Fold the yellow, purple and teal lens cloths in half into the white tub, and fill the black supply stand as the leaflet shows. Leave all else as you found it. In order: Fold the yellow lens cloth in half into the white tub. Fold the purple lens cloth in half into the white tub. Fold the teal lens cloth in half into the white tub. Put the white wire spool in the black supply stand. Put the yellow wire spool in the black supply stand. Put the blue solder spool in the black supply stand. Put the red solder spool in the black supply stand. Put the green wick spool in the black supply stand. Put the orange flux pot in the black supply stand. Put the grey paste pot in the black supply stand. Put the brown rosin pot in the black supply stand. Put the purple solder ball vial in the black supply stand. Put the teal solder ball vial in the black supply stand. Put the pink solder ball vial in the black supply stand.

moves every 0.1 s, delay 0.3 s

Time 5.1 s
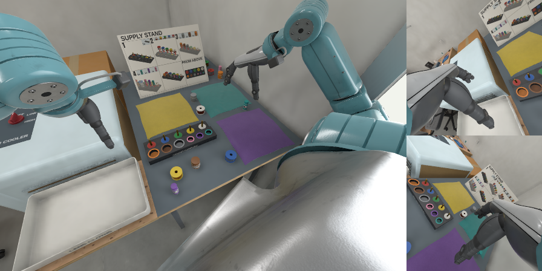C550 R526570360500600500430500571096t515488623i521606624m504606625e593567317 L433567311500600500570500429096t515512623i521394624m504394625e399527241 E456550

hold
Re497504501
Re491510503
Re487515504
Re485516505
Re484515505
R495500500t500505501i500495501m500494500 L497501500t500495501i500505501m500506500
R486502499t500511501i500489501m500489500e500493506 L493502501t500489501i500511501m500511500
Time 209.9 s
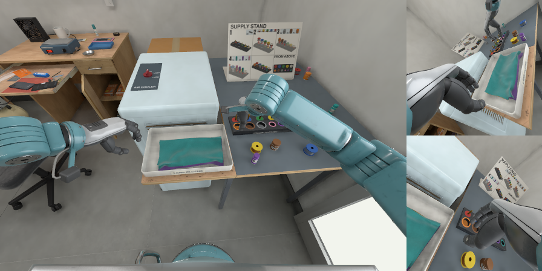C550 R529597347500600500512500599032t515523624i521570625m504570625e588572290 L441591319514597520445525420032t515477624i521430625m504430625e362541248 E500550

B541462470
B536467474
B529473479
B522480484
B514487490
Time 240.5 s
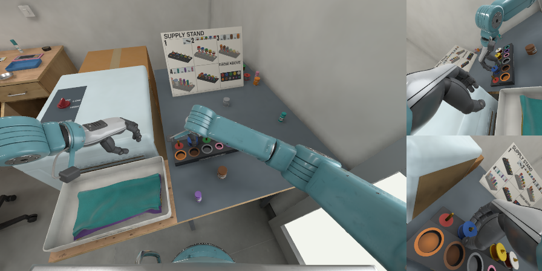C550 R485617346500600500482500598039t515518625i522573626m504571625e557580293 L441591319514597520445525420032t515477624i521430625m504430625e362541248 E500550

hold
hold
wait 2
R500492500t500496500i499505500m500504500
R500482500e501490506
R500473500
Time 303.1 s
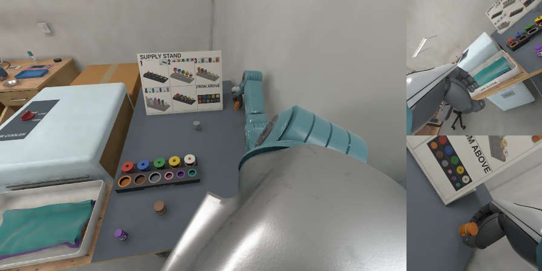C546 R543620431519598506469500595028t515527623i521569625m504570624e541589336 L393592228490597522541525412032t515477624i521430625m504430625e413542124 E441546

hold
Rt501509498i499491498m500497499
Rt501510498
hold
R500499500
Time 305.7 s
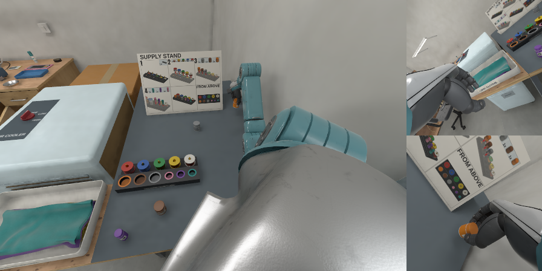C546 R537609419519598505476500597026t515527624i521568625m504568624e539594330 L393592228490597522541525412032t515477624i521430625m504430625e413542123 E441546

B491553500
B490557500
B489558500
B489557500
B491552500
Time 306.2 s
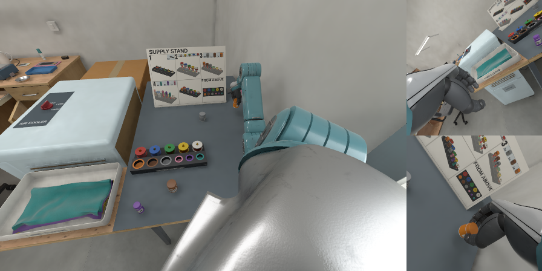C546 R538608419519598505476500597026t515527624i521568625m504568624e541594334 L393592228490597522541525412032t515477624i521430625m504430625e415542127 E441546

R500500500 B492544500
B494533500
B496521500
hold
Rt502510498m500497499
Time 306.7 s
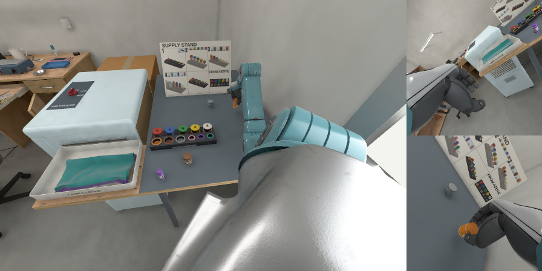C546 R538608419519598506476499597026t515527624i521568625m504568624e540594332 L393592228490597523541525412032t515477624i521430625m504430625e414542124 E441546

hold
hold
hold
hold
hold
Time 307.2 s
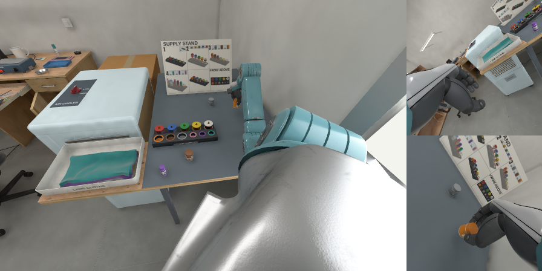C546 R538608419519598505476499597026t516527624i521568625m504567624e539594331 L393592228490597522541525412032t515477624i521430625m504430625e413542124 E441546

hold
R497499500
R492498500
R484496500500499500500
R475494500500498500500e497497504
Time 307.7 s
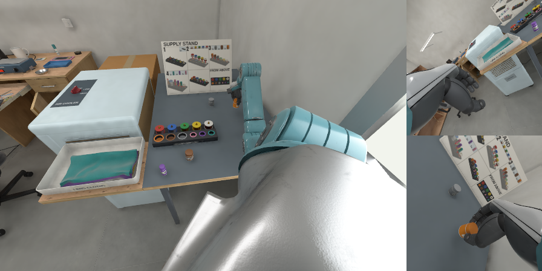C546 R537608419519598505476499597026t516527624i521568625m504567624e539594331 L393592228490597522541525412032t515477624i521430625m504430625e413542124 E441546

R466492500500498500500e496496505
R458491498500497500500e493495506
R451490496500497500500e491495507
R446489493500497500500e489494508
R442489489500497501500e488493509
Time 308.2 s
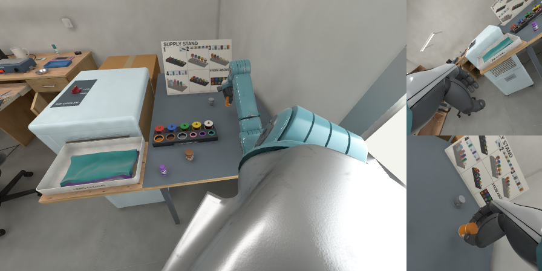C546 R519604419519598506472500596026t516527624i521568625m504567624e536593333 L393592228490597522541525412032t515477624i521430625m504430625e413542124 E441546

R439489485500496501500e487492509
R438490480500496501500e485491509
R438490475500497501500e484490509
R439492470499497501500e484490509
R442495467499497501500e483490508
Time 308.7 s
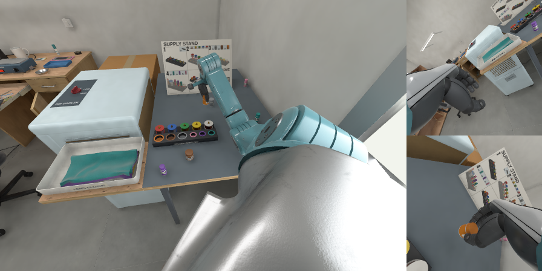C546 R491599412519598507467499594026t516527624i521568625m504567624e529589338 L393592228490597522541525412032t515477624i521430625m504430625e413542124 E441546

R446498464e484491507
R452501461500499500500e485491506
R458504459e486492505
R464506460e488492504
R471508462499500501500e491492504
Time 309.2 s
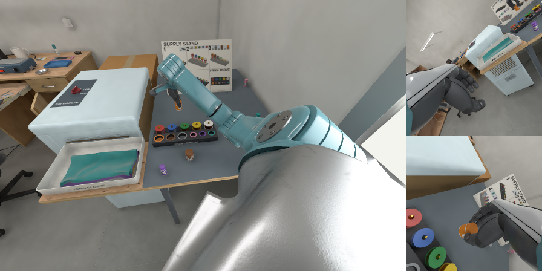C546 R461597394519598508463499593025t516527624i521568625m504567624e521583342 L393592228490597522541525412032t515477624i521430625m504430625e413542124 E441546

R479510465e493493504
R485511469499501500500e495494503
R489511474e496495503
R493510479499502501500e498495503
R497509484e500496502
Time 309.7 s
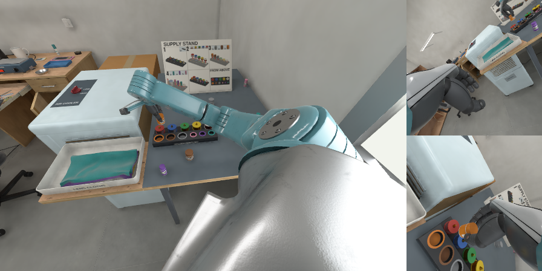C546 R447602373519598508464500593026t516527624i521568625m504567624e516580344 L393592228490597522541525412032t515477624i521430625m504430625e413542124 E441546

R498505490500501500500e500497502
R499503494e499498501
hold
hold
hold
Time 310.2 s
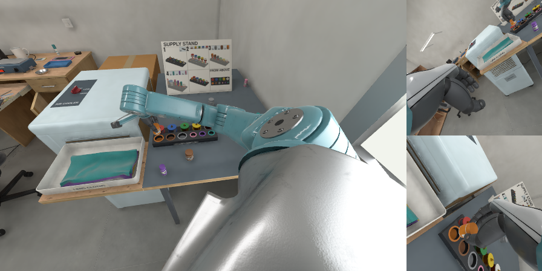C546 R445605366519598507466500594026t516527624i521568625m504567624e515578345 L393592228490597522541525412032t515477624i521430625m504430625e413542124 E441546

R500503500
R500507500
R500509500t500510498i500491498
R500509500
R500509500
R501510500
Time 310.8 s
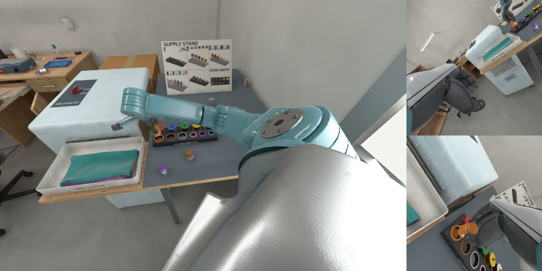C546 R445608366519598507466500594026t515527624i521568625m504567624e515579345 L393592228490597522541525412032t515477624i521430625m504430625e413542124 E441546

R501508500
R500505500
R500502500
R500501500
hold
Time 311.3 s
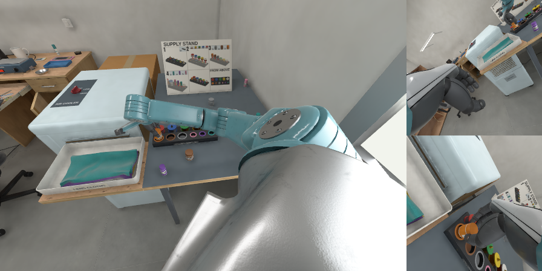C546 R445612366519598507466500594026t515527624i521568625m504567624e516580344 L393592228490597522541525412032t515477624i521430625m504430625e413542124 E441546

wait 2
R499500500t502511497i499492498
R499501500
R500502500
R500503500
R500503500
R500504500
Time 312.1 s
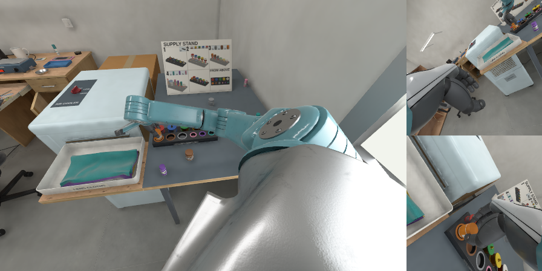C546 R445613366519598507466500594025t515527624i521568625m504567624e516580344 L393592228490597522541525412032t515477624i521430625m504430625e413542124 E441546

R500504500
R500505500
R500506500
R500506500
R500504500
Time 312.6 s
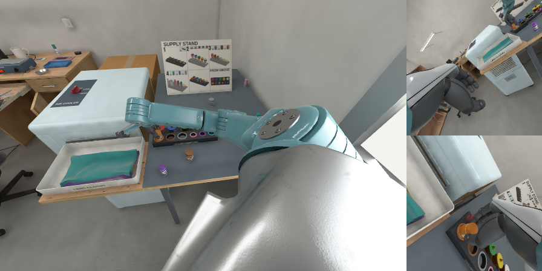C546 R445615366519598507466500594025t515527624i521568625m504567624e517581343 L393592228490597522541525412032t515477624i521430625m504430625e413542124 E441546

R500502500
hold
hold
Rt501508498i500494498m500498499
R500500500t500503500i500498500m500499500
